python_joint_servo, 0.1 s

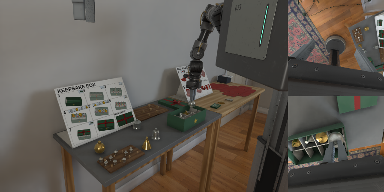R joints 53 108 -128 112 -17 -10 -48, 52 -617 135, 0 0 -100, -77 -63 0, 11. L joints 130 6 -116 72 -84 43 149, 570 117 574, 1 0 -100, 0 -100 0, 110. Torso joints 877. Base. Camera 484 585 546, -9 -95 -31, -100 9 3
right.servo_j([0.930, 1.892, -2.232, 1.953, -0.291, -0.178, -0.838])
right.gripper.move(0.011)
left.servo_j([2.261, 0.104, -2.022, 1.262, -1.466, 0.753, 2.608])
left.gripper.move(0.110)
torso.move(0.877)
base.move(0.000, 0.000, 0.000)

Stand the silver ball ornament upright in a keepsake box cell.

right.servo_j([0.898, 1.748, -2.353, 1.863, -0.122, -0.184, -0.792])
right.gripper.move(0.000)
left.servo_j([2.255, 0.105, -2.021, 1.265, -1.462, 0.747, 2.613])
torso.move(0.880)
